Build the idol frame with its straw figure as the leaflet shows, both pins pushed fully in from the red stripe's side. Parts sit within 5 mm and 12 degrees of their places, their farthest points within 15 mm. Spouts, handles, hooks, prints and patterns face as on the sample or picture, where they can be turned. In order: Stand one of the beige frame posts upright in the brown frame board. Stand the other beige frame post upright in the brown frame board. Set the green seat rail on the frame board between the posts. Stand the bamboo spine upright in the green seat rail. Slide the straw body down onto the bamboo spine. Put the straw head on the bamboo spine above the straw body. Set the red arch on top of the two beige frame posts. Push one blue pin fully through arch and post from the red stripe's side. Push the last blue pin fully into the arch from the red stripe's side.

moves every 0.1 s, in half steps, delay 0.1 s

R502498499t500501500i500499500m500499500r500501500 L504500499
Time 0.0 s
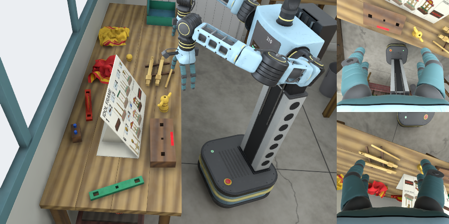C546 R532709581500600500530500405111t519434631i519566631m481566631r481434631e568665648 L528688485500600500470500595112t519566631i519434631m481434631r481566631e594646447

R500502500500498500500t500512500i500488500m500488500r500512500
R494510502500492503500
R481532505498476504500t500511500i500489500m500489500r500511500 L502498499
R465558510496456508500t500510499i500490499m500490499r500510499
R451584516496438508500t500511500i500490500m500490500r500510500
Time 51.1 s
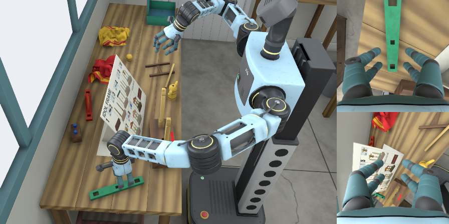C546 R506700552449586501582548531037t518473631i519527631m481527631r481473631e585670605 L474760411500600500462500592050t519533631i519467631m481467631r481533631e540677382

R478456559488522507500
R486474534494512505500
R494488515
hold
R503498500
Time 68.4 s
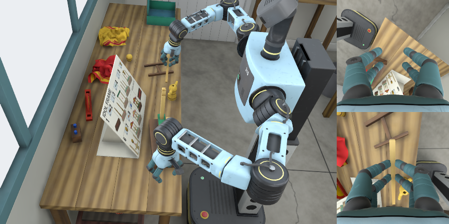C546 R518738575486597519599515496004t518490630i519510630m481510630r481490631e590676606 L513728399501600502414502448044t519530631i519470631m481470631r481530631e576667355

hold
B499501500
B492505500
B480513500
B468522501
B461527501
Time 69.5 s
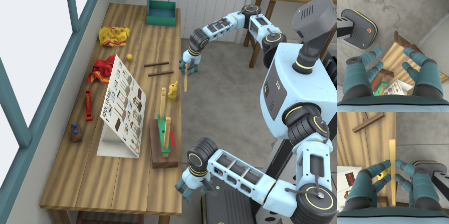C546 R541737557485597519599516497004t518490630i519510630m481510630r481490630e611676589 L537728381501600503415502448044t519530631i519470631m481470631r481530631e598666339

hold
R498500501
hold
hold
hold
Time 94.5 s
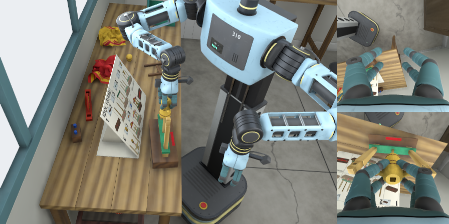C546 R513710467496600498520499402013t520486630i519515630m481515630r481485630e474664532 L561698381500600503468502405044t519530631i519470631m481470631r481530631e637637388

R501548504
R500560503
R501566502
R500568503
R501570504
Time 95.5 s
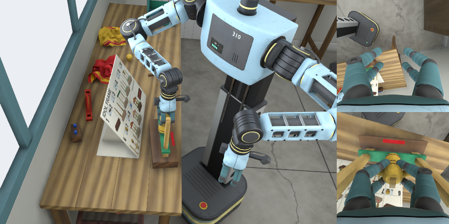C546 R513734467496600498520499402012t520487629i519515630m481515630r481485630e477673534 L561698381500600502468502405044t519530631i519470631m481470631r481530631e637637388

R501520504
hold
R501502504
R501498504
R500496503
hold
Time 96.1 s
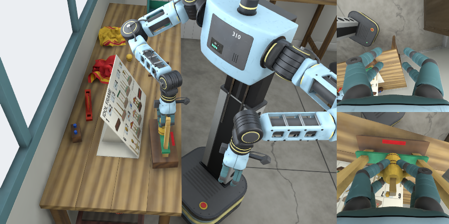C546 R513736467496600498520499402011t520487629i519515630m481515630r481486630e478675534 L561698381500600503468502405044t519530631i519470631m481470631r481530631e637637388

Rt498510496i500482492m500481492r500518492
Rt498508497i500485494m500485494r500515494
hold
Rt499508497i500486494m500485494r500515494
R500500503t499502499i500492497m500492497r500508497
Rt499491501i500505500m500505500r500494500
Rt499484501i500515501m500515501r500485501
Rt499483501i500517501m500516501r500484501
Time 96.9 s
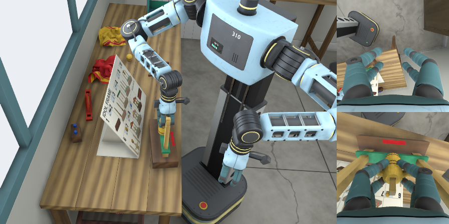C546 R513736467496600498520499402015t520485630i519516630m481516630r481484630e478675534 L561698381500600503468502405044t519530631i519470631m481470631r481530631e637637388

R501498504t499488501i500514501m500514501r500487501
R503494503t499496500i500506500m500506500r500494500
R501486502
R501474502t500501500e493484495
R500440503
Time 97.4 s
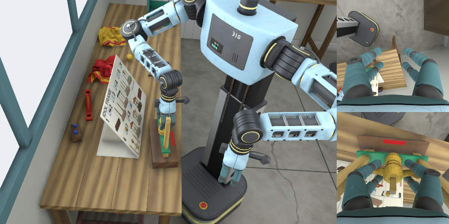C546 R513735467496600498520499402047t519469631i519532631m481531631r481468631e478674534 L561698381500600502468502405044t519530631i519470631m481470631r481530631e637637388

R497402503499502496500
R487370500494506479500
R474358506487514462500r500501500
R461370534481522441500
R451392570477526429500
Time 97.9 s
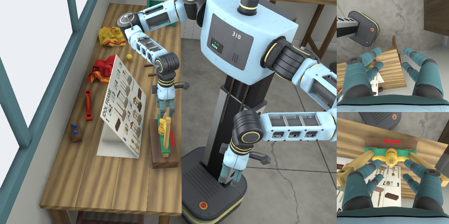C546 R512714466506600494516493402046t519469631i519531631m481531631r481468631e474666538 L561698381500600503468502405044t519530631i519470631m481470631r481530631e637637388

R449426612480524434500
R453454640483520447500
R460480655488514463500
R465496661494510474500
R468510662499506483500
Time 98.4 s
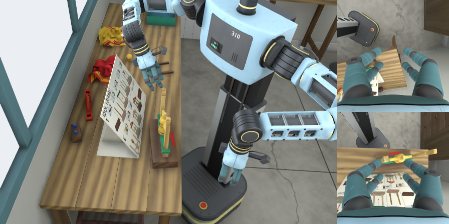C546 R502698489545586476493477403046t519469631i519532631m481531631r481469631e480655578 L561698381500600503468502405044t519530631i519470631m481470631r481530631e638637388

R468518659500504490500e603386602
R468526659501502494500
R467532660
R467536660503500500500
R468542659505498503500
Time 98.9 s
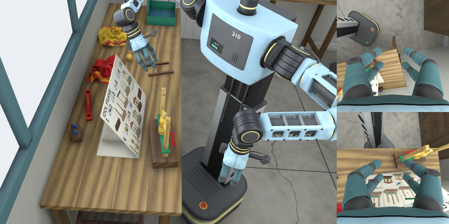C546 R495702523551582473488476404046t519469631i519532631m481531631r481469631e502631601 L561698381500600503468502405044t519530631i519470631m481470631r481530631e637637388

R467546657506498508500
R466550656509496511500
R465554654508496514500
R463558652510494515500
R462562651509494518500
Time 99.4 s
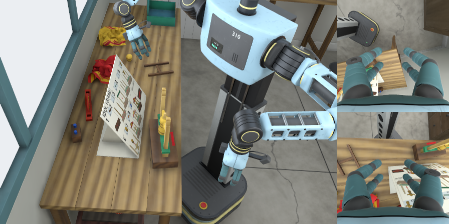C546 R487713556547585476490478403046t519469631i519532631m481531631r481469631e514622604 L561698381500600502468502405044t519530631i519470631m481470631r481530631e637637388

R462566648512492521500
R460570645513490526500
R459574641514490527500
R456578637515488532500
R454582634516488536500
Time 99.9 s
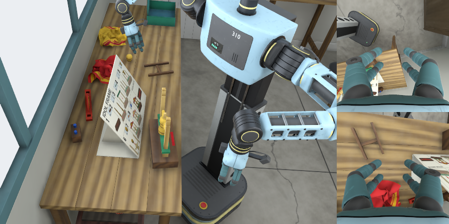C546 R478727588534592483499483402046t519469631i519532631m481531631r481469631e514624605 L561698381500600502468502405044t519530631i519470631m481470631r481530631e637637388

R454586629517486537500
R454588619517486537500
R459584602515488534500
R464576583514490530500
R472560561512492521500
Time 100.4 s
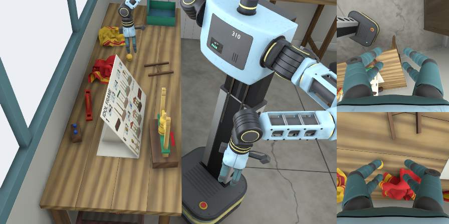C546 R467747614511599494510493401046t519469631i519532631m481531631r481469631e509633605 L561698381500600502468502405044t519530631i519470631m481470631r481530631e637637388

R481546541510496515500
R489530524
R497516512504498505500
R499508506
hold
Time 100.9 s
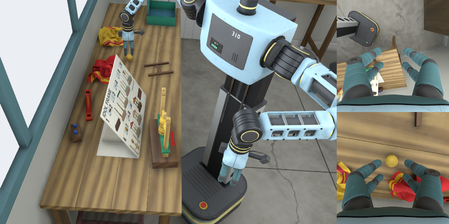C546 R462756622500600499514499401046t519469631i519532631m481531631r481469631e504640603 L561698381500600502468502405044t519530631i519470631m481470631r481530631e637637388

hold
hold
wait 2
R503500497
hold
R503498497
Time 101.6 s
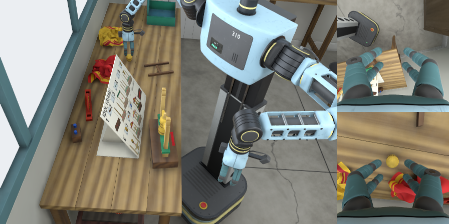C546 R462757623500600500515500401046t519469631i519532631m481531631r481469631e503641603 L561698381500600502468502405044t519530631i519470631m481470631r481530631e637637388

hold
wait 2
R504506502t500505500i500496500m500495500r500505500
R504514502
R507530502t500505500i500496500m500495500r500505500
R508544504t500504500i500496500m500495500r500505500
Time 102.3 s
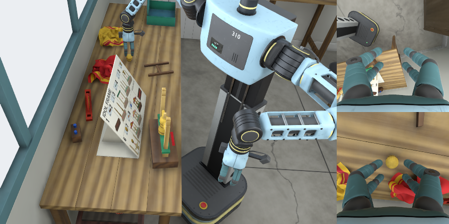C546 R462758623500600500515500401041t519472631i519529631m481529631r481472631e503641603 L561698381500600502468502405044t519530631i519470631m481470631r481530631e637637388

R505548503i500496500
R503542503501500502500i500497500
R501528502t500508498i500489498m500489497r500511497
R501516502t500501500i500498500m500499500r500501500
Rt500499500r500499500
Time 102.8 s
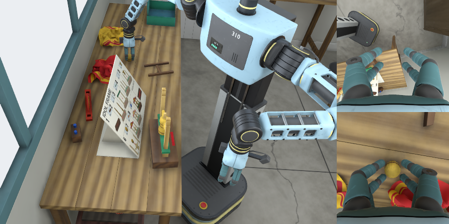C546 R463767623500600500514500401030t519478631i519524631m481522631r481478631e497648599 L561698381500600502468502405044t519530631i519470631m481470631r481530631e637637388

R503502500i500503501r500495501
Rm500503501
hold
Rm500501500
Rt500504500i500495500m500495500r500504500
R503500500
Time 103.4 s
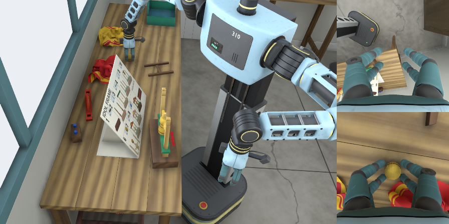C546 R463768623500600500515500401030t519477631i519523631m481523631r481477631e496649598 L561698381500600502468502405044t519530631i519470631m481470631r481530631e637637388

Rt500504500m500495500
Rt500504500i500495500m500495500r500504500
Rt500504500i500495500m500495500r500504500
Rt500504500m500495500r500504500
Rt500504500i500495500m500495500r500504500
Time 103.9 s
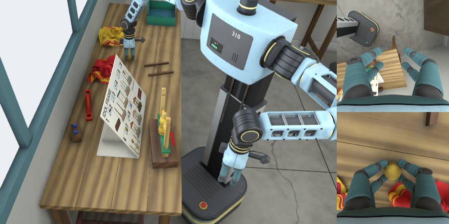C546 R463768623500600500515500401017t519483631i519516631m481516631r481482631e496649598 L561698381500600502468502405044t519530631i519470631m481470631r481530631e637637388

Rt500501500i500499500m500498500r500501500
Rt500503498i500493497m500493497r500506498
Rt500507497i500488495m500487495r500512496
R503496500t500509496i500486494m500485493r500514494
R503488500m500487495
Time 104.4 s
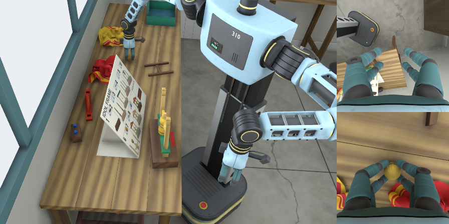C546 R463768623500600500515500401013t519485630i519514631m481513631r481484631e496649598 L561698381500600502468502405044t519530631i519470631m481470631r481530631e637637388

R504474499m500490496r500510496
R506440495500500497500m500491496
R510404490499498493500e557430536 Le500502500
R518380465500494477500e551422528
R528374436500490462500
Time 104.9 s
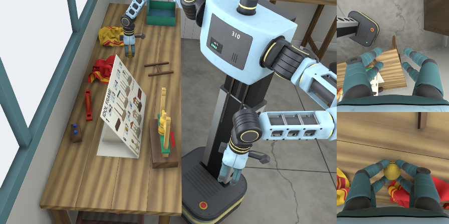C546 R464760622502600500515500401012t520485630i519514630m481510630r481487630e502642603 L561698381500600502468502405044t519530631i519470631m481470631r481530631e637637388

R535386406501486453500
R538400388500484452500
R540412373496484457500
R540418368494484464500
R538422365493486472500
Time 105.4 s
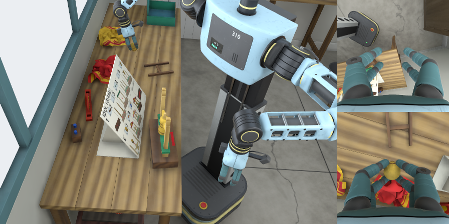C546 R471736602531595502523494403012t520485630i519514630m481510630r481487630e508629604 L561698381500600502468502405044t519530631i519470631m481470631r481530631e637637388

R538426362492486478500
R537428360492488483500i501486494m501492497
R537430358492488486500
R536432356491488489500
R535436354490488490500
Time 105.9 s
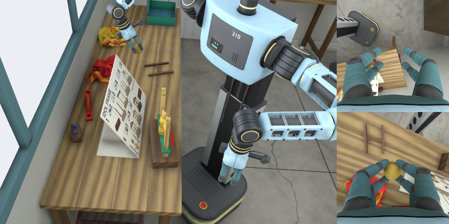C546 R478719572544590502532487406012t520485630i519513630m481510630r481487630e508627603 L561698381500600502468502405044t519530631i519470631m481470631r481530631e637637388

R536440353489488493500
R538442352489488496500
R539446351489486499500
R538450349491486502500
R540456348491486505500
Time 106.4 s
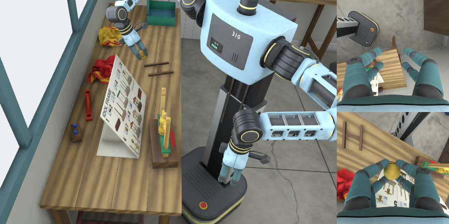C546 R485706540546589502541481411012t520485630i519513630m481511630r481487630e500634600 L561698381500600502468502405044t519530631i519470631m481470631r481530631e637637388

R543462345491484508500
R545470346488484510500e414586399
R547478344488482514500e416574375
R550488345489480519500t498508498i501486494m501492497r501509497e424566354
R554500347489478524500i501486494m501492497r501509497
